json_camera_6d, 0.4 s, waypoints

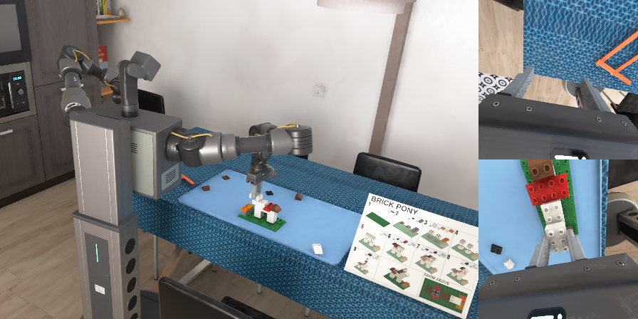R 73 151 1892, -7 91 41, -55 31 -77, 30. L -582 -116 2201, -7 91 41, 83 28 -48, 85. Base. Camera 1025, 7 -91 -41
{"right": {"position": [0.073, 0.151, 1.892], "rotation": [0.830, 0.280, -0.482, -0.553, 0.312, -0.772], "gripper": 0.030}, "left": {"position": [-0.582, -0.116, 2.201], "rotation": [0.550, -0.309, 0.776, 0.832, 0.279, -0.479], "gripper": 0.085}, "base": [0.000, 0.000, 0.000]}

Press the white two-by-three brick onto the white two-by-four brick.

{"right": {"position": [0.072, 0.159, 1.895], "rotation": [0.830, 0.279, -0.482, -0.553, 0.311, -0.773], "gripper": 0.020}, "left": {"position": [-0.581, -0.116, 2.201], "rotation": [0.550, -0.308, 0.776, 0.832, 0.279, -0.479], "gripper": 0.085}, "base": [0.000, 0.000, 0.000]}
